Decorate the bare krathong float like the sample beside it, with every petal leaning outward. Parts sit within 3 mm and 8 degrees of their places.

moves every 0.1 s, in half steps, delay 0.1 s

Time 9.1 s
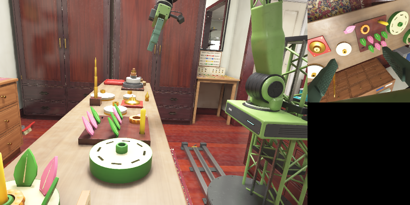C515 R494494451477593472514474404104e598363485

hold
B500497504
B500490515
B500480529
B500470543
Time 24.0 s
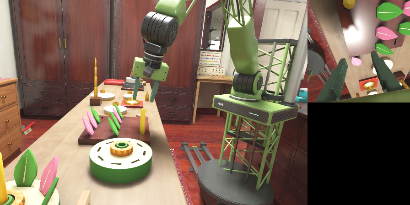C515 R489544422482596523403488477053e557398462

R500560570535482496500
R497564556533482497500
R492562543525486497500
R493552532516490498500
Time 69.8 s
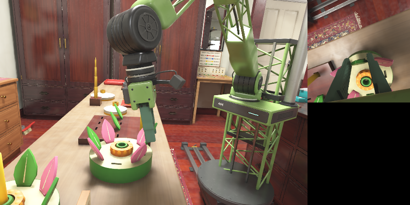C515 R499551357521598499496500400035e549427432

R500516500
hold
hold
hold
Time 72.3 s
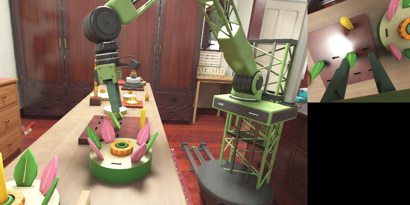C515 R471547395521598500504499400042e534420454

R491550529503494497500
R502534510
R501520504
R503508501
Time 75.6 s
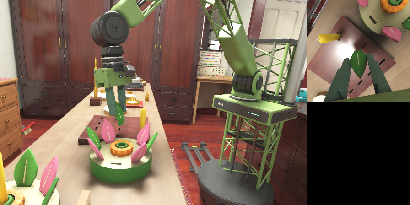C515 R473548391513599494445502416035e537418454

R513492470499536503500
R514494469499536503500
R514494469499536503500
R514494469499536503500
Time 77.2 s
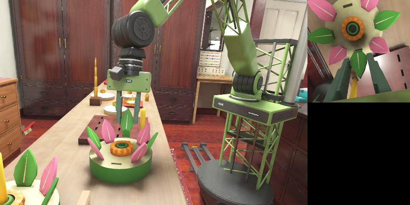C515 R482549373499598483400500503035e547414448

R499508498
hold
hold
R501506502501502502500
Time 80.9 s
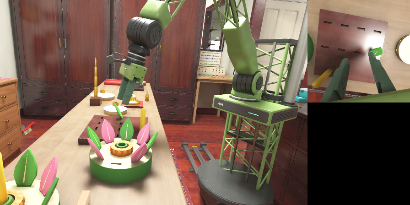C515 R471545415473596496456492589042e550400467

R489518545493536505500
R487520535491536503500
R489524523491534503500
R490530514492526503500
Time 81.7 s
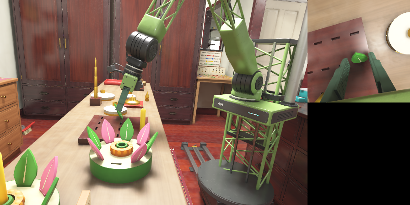C515 R466555426468595498493500600042e543403469

hold
hold
R498510501498500501500
R496518501498498501500
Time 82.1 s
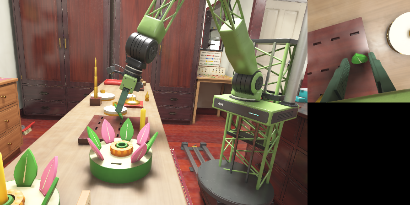C515 R466556425468595498492500600042e543404468

R494516502
R498508501
hold
hold
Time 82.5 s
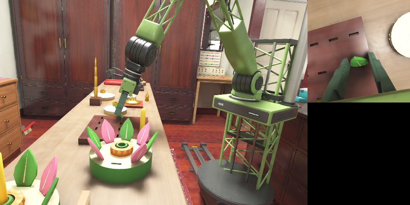C515 R465559426468595497492500600042e541406468

hold
R500500500500500500493
hold
hold
hold
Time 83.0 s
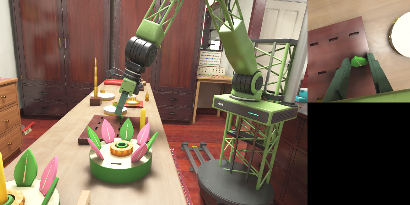C515 R465559426468595497491500600036e541406468

hold
R500500500500500500497
R500500500500500500490
hold
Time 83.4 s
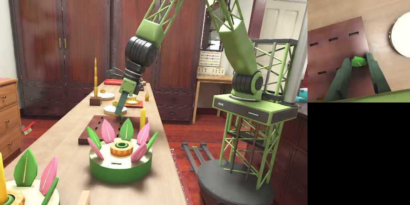C515 R465559426468595497491500600033e541406468

R500500500500500500504
R500500500500500500504
hold
hold
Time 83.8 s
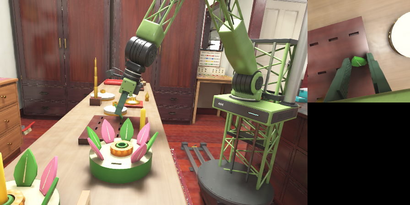C515 R465559426468595497491500600032e541406468

hold
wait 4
R497476499
R497452497500498500500
R499450492502490499500
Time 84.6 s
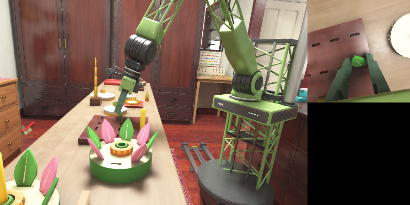C515 R465555425468595497491500600033e542405468

R501462480504480499500
R505464462506472498500
R508460446506466498500
R508466429504462499500
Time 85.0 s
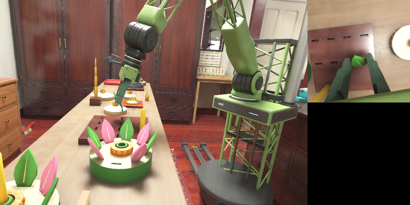C515 R466546419470595495475497597033e546400470

R511472417502462499500
R513476408502462499500
R513480402500462500500
R516482398498462501500
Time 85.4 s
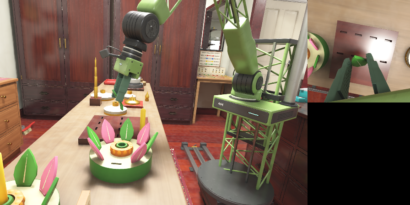C515 R468540401473596488448496585033e550401464

R516484396498462501500
R516490396498462501500
R518494396497462499500
R516498398496462499500
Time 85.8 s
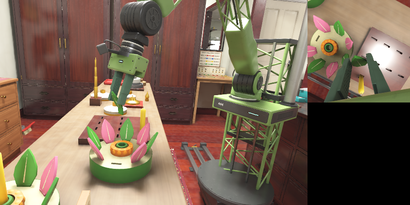C515 R472537378477595480426496567033e552405456

R514502399494462502500
R516506403494464502500
R516508409496464499500
R515514418496462499500
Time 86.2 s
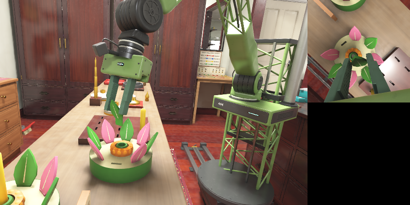C515 R476538357484595472410497544033e552412446

R514520427494462500500
R514526440494462500500
R512530451493464498500
R507536468495472498500
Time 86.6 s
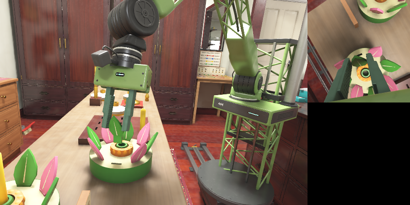C515 R479542342493594465401499516033e549421438

R505536483496480499500
R502528495497488499500
R500518500
R500508500
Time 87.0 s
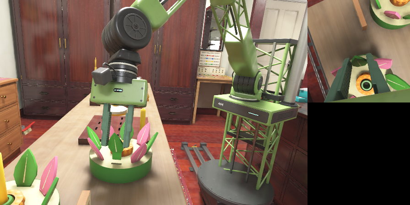C515 R480549338499593463400500503033e545427434

hold
hold
R500504500494500502500
R500508500491502503500
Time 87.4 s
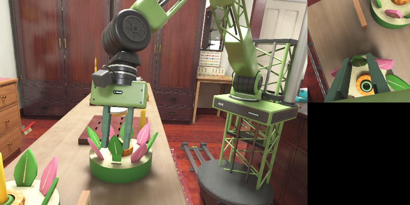C515 R480550338499593462400500503033e545427434

R500512500
R500514500
R500510500
hold
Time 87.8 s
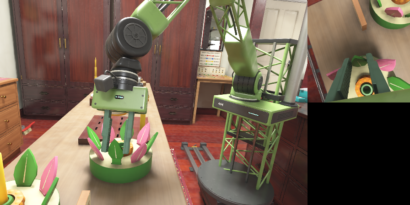C515 R480553338498591459400499504033e545427434

R500500500
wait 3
R500508500
R500516500500500500509
R500514500
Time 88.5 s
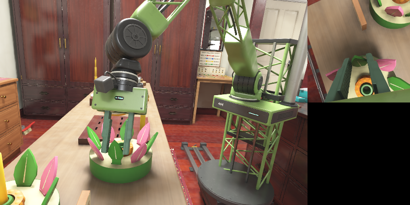C515 R480553338497591459400499504033e544428434

hold
hold
hold
hold
R502482510500502500500
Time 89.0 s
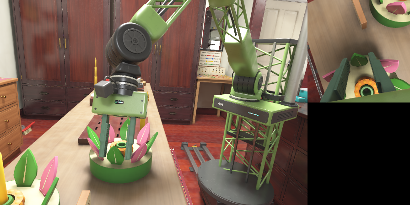C515 R480555338498591459400499504042e544429434

R501464521501506502500
R505446538501516502500
R509444554503526501500
R516444575504532501500
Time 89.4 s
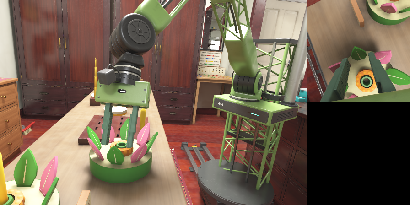C515 R481548343494591459401498510042e547422438

R522450590504534501490
R525458599504532501500
R527464603504530501500
R528476607504532499500
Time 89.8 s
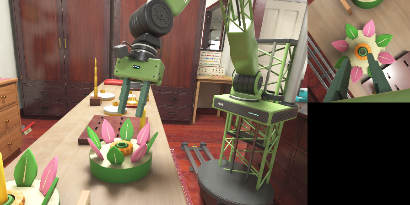C515 R485537361484592464406497534031e556406450

R529486609503534497500
R525504604503534497500
R521526594503534497500
R510556569501532496500
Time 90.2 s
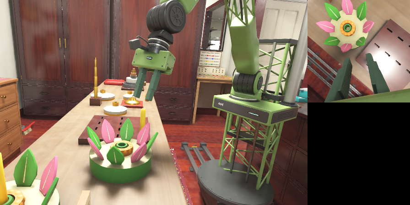C515 R491534385477593470417498556032e563394462

R499578539501526496500
R491582510501516496500
R490568495501508497500
R489546493
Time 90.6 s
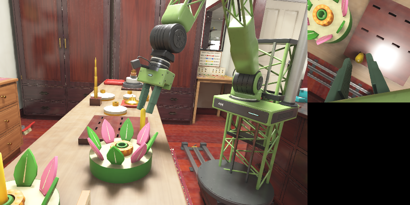C515 R491548394475593475429500571032e558398460

R494526494
hold
hold
R500500500
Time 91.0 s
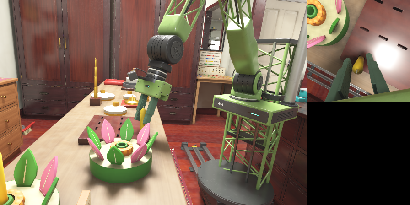C515 R490555393475594476430500572032e555403456

hold
R500500500500500500481
hold
hold
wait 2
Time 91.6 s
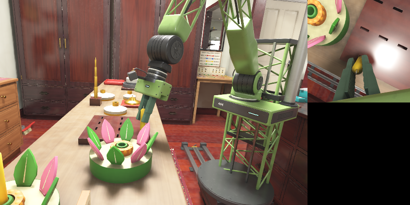C515 R490555393475594476430500572015e555403456

hold
R500474500500500500497
R499450498500500500497
R497438492499500503497
R493444479499500503497
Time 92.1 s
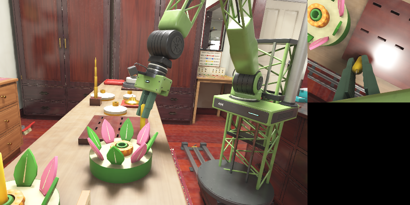C515 R490549393475594476430500572015e557400459

R488436460497498503500
R483428442495498504500
R478434427495498504500
R474446416495498504500
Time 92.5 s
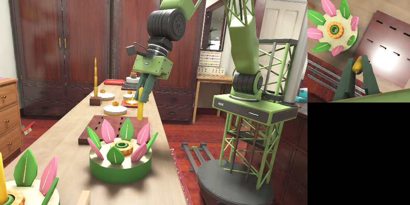C515 R487535385473592473430500571015e562396460

R472466406497498503500
R474488405498496501500
R476518417503498497500
R481542437505500496500
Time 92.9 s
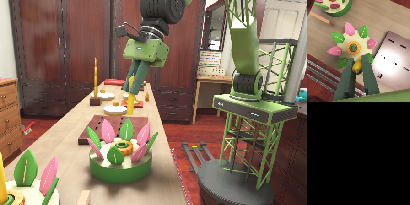C515 R482527365472592471428500570015e562401453

R489558459505500496500
R496556482503500497500
R498540494
R500520500
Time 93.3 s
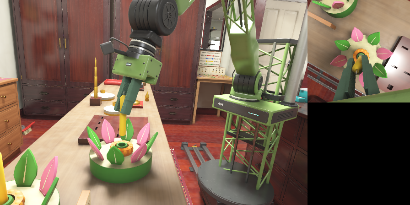C515 R479538356475594475428500570015e556411443

R501508502
hold
hold
hold
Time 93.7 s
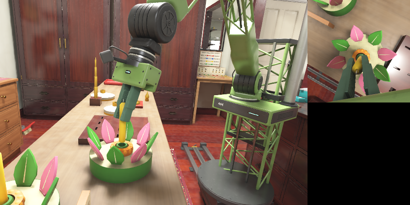C515 R479541355475593475428500570015e555413442

R500504500
R500510500
R500514500
R500516500
R500520500
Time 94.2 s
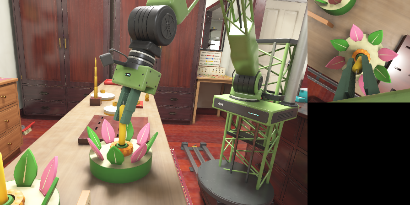C515 R479543355475593475428500570015e555413441

R500522500
R500522500
R500524500502500499500
R500518500
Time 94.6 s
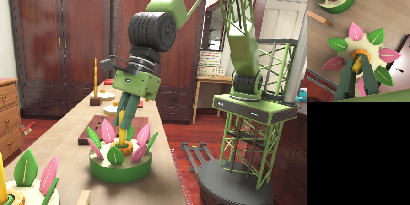C515 R479546355475593474428500570015e554415440

hold
hold
R500508500500500500517
hold
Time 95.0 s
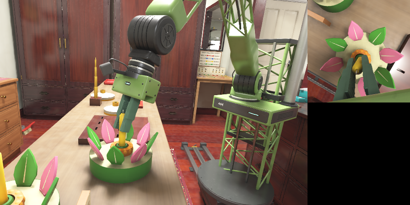C515 R479548355475593475428500570015e553416440

hold
hold
hold
hold
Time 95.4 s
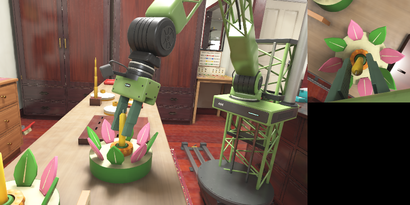C515 R479549355475593475428500570032e553416439

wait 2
R506476506
R513448512
R519418518
R522404520500500500538
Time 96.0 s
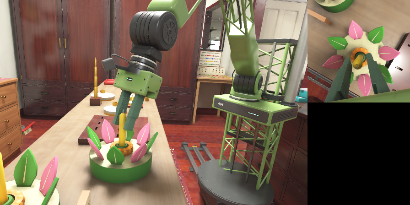C515 R481543357475593475428500570032e555412442

R522400520
R519410517
R513438512
R509462507
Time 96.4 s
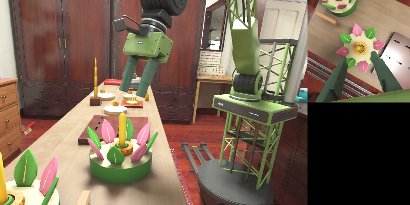C515 R485523361475593474428500570059e564401451

R503486503
R500496500
hold
hold
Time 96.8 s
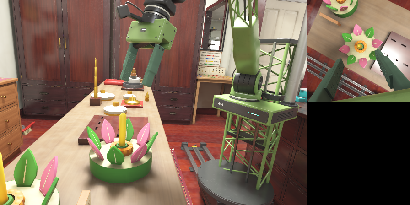C515 R486518362475593475428500570070e566398453

hold
hold
hold
hold
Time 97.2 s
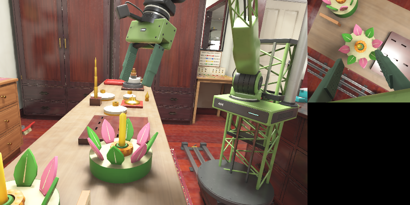C515 R486518362475593475428500570070e566398453

hold
hold
hold
hold
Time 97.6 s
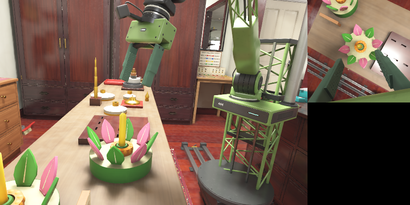C515 R486518362475593475428500570070e566398453

done
